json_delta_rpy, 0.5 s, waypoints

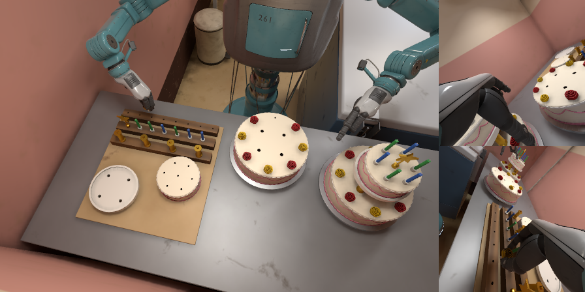R 452 -380 113, 0 0 -100, 54 84 0, 11, tips 15 27 124, 16 63 125, 6 44 67. L 462 240 193, 39 -28 -88, -81 35 -47, 71, tips 15 12 123, 15 -104 124, 6 -44 75. Base. Camera 914 -22 842, -44 -10 -89, -22 98 0

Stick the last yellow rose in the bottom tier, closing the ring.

{"right": {"position": {"x": -5.4, "y": 70.5, "z": 70.0}, "rotation": {"roll": 0.2, "pitch": -0.1, "yaw": 0.4}, "grip": 0.00, "thumb": {"thumb_x": 1.3, "thumb_y": 13.6, "thumb_z": -3.7}, "index": {"index_x": 1.5, "index_y": -12.2, "index_z": -4.3}, "middle": {"middle_x": 0.0, "middle_y": 0.0, "middle_z": -3.6}}, "left": {"position": {"x": -1.1, "y": -0.1, "z": 1.0}, "rotation": {"roll": 0.1, "pitch": 0.8, "yaw": 0.4}, "thumb": {"thumb_x": 0.0, "thumb_y": -0.3, "thumb_z": 0.1}, "index": {"index_x": -0.1, "index_y": -2.0, "index_z": -0.2}, "middle": {"middle_x": 0.2, "middle_y": 0.1, "middle_z": -0.1}}, "base": {"forward": 0.1, "left": -0.8, "turn_left": 0.0}}
